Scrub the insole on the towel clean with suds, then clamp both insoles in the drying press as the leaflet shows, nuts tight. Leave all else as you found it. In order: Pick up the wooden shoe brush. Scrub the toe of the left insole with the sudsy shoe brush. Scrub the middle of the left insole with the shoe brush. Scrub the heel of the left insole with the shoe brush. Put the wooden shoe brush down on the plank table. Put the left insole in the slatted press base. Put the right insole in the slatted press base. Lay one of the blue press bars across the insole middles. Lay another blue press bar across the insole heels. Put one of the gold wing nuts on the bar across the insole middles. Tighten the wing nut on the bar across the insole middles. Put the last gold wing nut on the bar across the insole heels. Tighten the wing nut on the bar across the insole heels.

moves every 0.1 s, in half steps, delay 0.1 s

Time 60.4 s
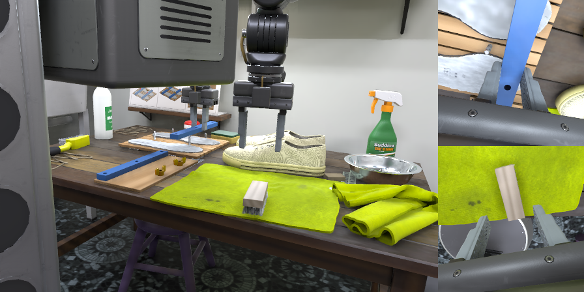C514 R521539416500600500597500476060e570437400 L484552526500600500591500459027e434456503

L470514552
L479516539
L490520519
L498522506
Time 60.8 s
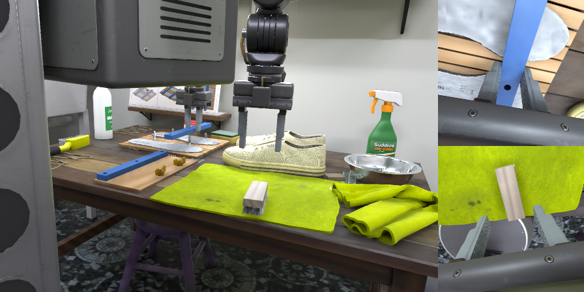C514 R521539416500600500597500476060e570437400 L479555535500600500591500459027e434458503

L500524500
L500522500
L500522500
L500518498
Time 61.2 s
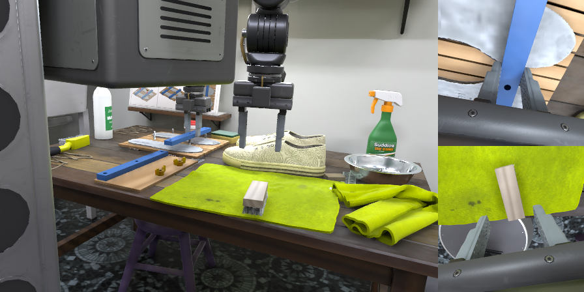C514 R521539416500600500597500476060e570437400 L479560536500600500591500459027e435462503

L500510500
hold
hold
hold
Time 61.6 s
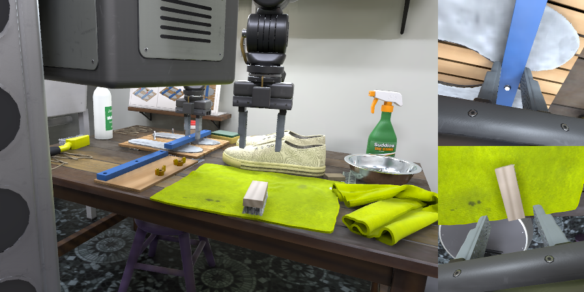C514 R521539416500600500597500476060e570437400 L479562536500600500591500459027e435464503

L500510500
L500520500500500500515
L500520498
hold
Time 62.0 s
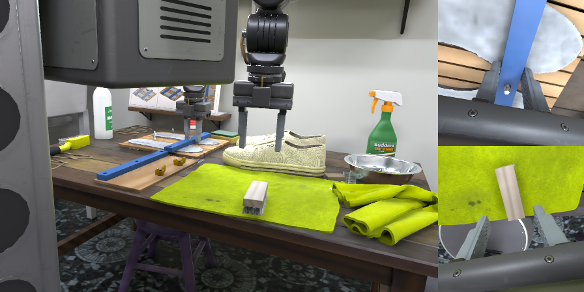C514 R521539416500600500597500476060e570437400 L479565536500600500591500459037e436465502

hold
L500494500
L500474500
L496450496
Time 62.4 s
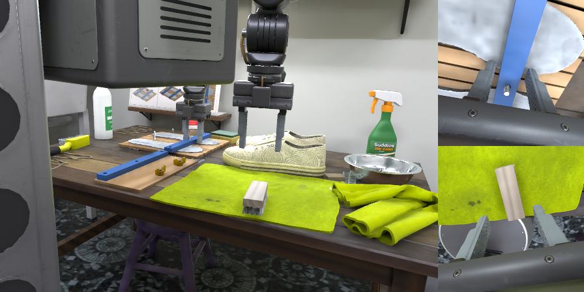C514 R521539416500600500597500476060e570437400 L479565536500600500591500459042e436466502

L486438473500500500497
L472444448
L460466423
L453484408e423474510
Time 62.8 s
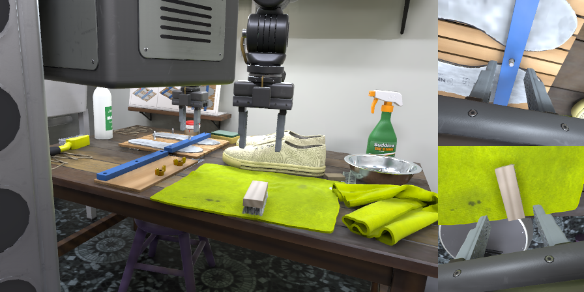C514 R521539416500600500597500476060e570437400 L475554529500600501591500459039e428458504

L449496400
L449498400
L449500402
L451500402
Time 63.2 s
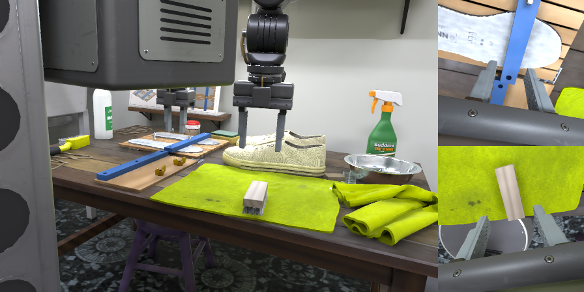C514 R521539416500600500597500476060e570438400 L466552510500600501591500459039e414454506

L451500402
L451500402
L449500400e474502500
L451500404e488500499
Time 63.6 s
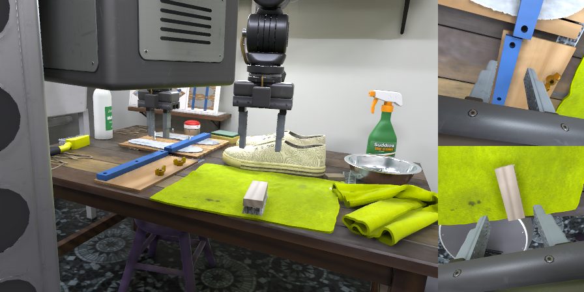C514 R521539416500600500597500476060e570438400 L457552493500600501591500459039e405455506

L460498421
L470500442
L482500469
L493500487
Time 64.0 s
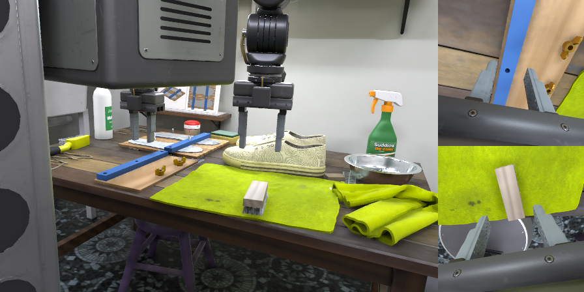C514 R521539416500600500597500476060e570438400 L449552476500600500591500459039e404456506

hold
hold
L500500500500502500500
hold
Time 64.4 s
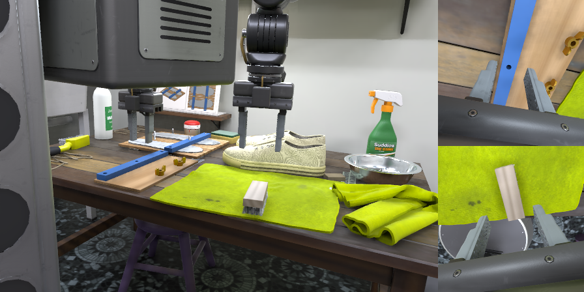C514 R521539416500600500597500476060e570437400 L449552475500600500591500459039e404456506

L500500500
L500512500
L500532500
L500550498
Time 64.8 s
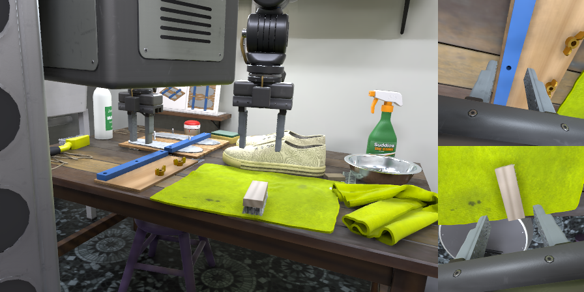C514 R521539416500600501597500476060e570437400 L449553475500600500591500458039e404457506

L500556498
L500554498
L500546500
L502532500
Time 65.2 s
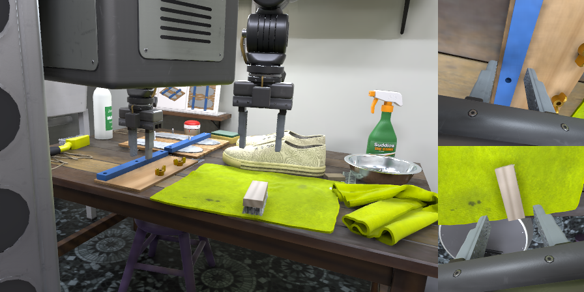C514 R521539416500600500597500476060e570437400 L449564475500600500591500459039e405465506

hold
hold
hold
L500500500500500500461
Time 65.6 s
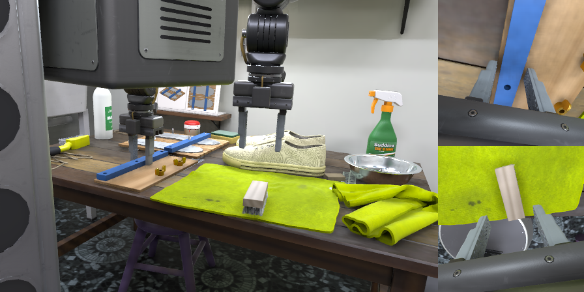C514 R521539416500600500597500476060e570437400 L449567475500600500591500458039e405468505

hold
hold
hold
hold
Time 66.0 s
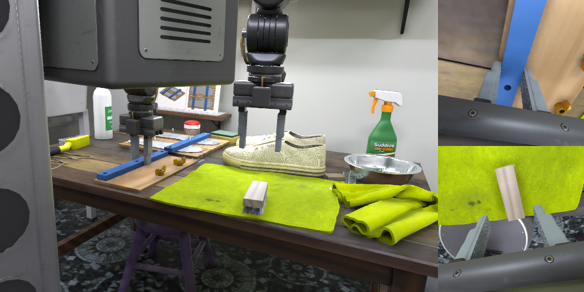C514 R521539416500600500597500476060e570437400 L449567475500600500591500458027e405468505

hold
L500486500
L500462500
L501438510e488450505
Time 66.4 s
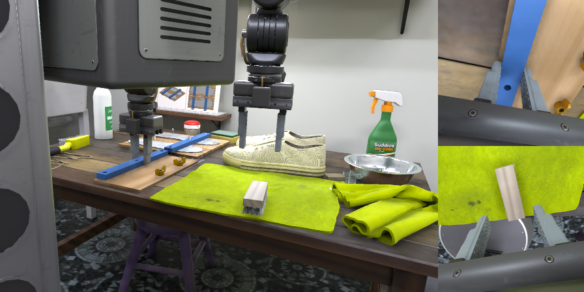C514 R521539416500600500597500476060e570438400 L449566475500600500591500458027e405467505

Re498500500 L502428530e480440500
L504442558e470448498
L506468585e464468497
L506490603e474484496
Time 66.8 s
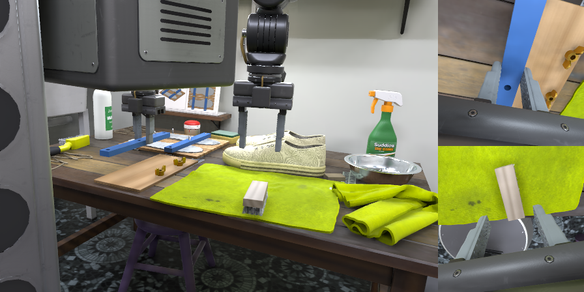C514 R521539416500600500597500476060e570437400 L449554481500600500591500458027e401457505

L506498609
L506498609
L508496607
L508496607
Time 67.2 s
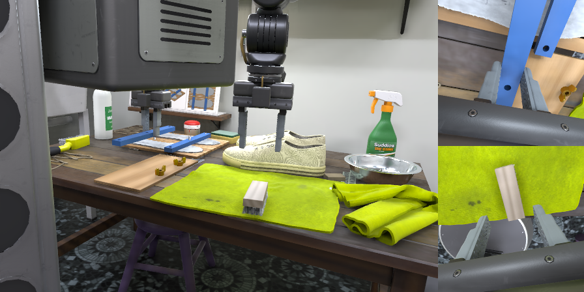C514 R521539416500600500597500476060e570437400 L451553505500600499591500458027e397455505

L508498607
L508498607
L508498607
L507496595
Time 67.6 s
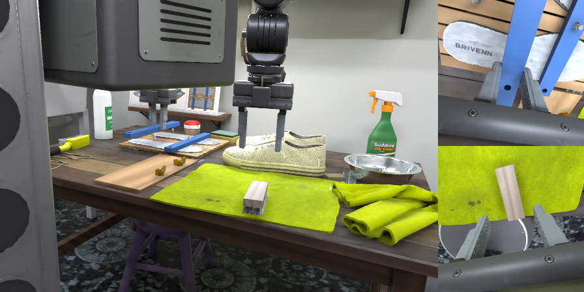C514 R521539416500600500597500476060e570437400 L452553526500600499591500458027e401455505

L506498575
L504498548
hold
hold
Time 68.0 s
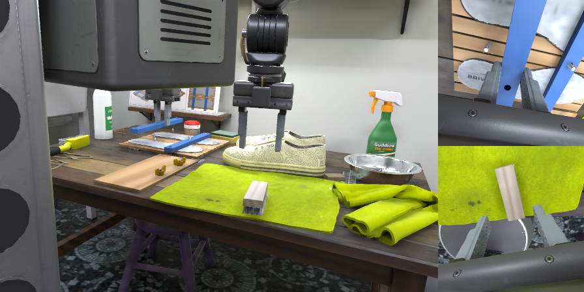C514 R521539416500600500597500476060e570437400 L453552539500600500591500458027e409456506

hold
hold
L486504525e508496501
L474508548
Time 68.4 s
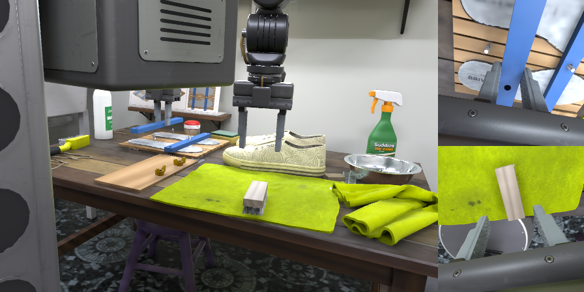C514 R521539416500600500597500476060e570437400 L453552540500600500591500458027e409456506

L470512556
L475516544
L486518527
L493520512
